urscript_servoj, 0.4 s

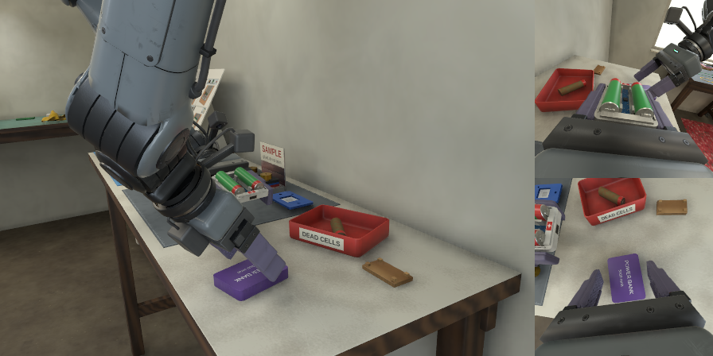R joints 34 20 -129 76 32 -50 -91, 303 -81 35, 60 15 -79, 24 -97 0, 78. L joints 25 13 -91 27 1 62 -153, 351 28 75, 9 -97 -21, -100 -9 0, 63. Torso joints 726. Base. Camera 100 -534 277, 44 86 -27, 88 -47 -5
servoj([0.6001, 0.3515, -2.2492, 1.3292, 0.5578, -0.8762, -1.5899]) # right
rq_move(45) # right
servoj([0.4370, 0.2214, -1.5915, 0.4734, 0.0260, 1.0898, -2.6732]) # left
rq_move(84) # left
set_torso([0.726])
set_base([0.000, 0.000, 0.0000])

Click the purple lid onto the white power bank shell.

servoj([0.5584, 0.3353, -2.2161, 1.2563, 0.5492, -0.8320, -1.5951]) # right
rq_move(134) # right
servoj([0.4377, 0.2267, -1.5915, 0.4846, 0.0262, 1.0843, -2.6728]) # left
rq_move(133) # left
